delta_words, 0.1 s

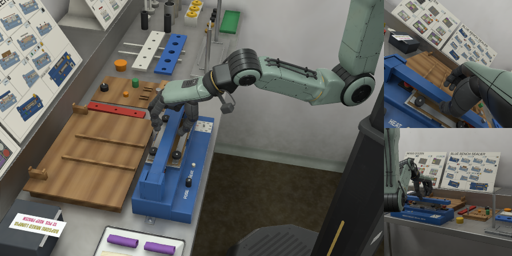R -27 721 852, -22 98 3, -96 -22 18, 42, tips 19 25 148, 31 86 150, 8 86 149, -14 48 79. Base. Camera 855, 3 65 76, 100 -4 0

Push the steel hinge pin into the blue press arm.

R up 10 away 5 tipaway 0 open 1t500500500i500500500m500500500r500500501
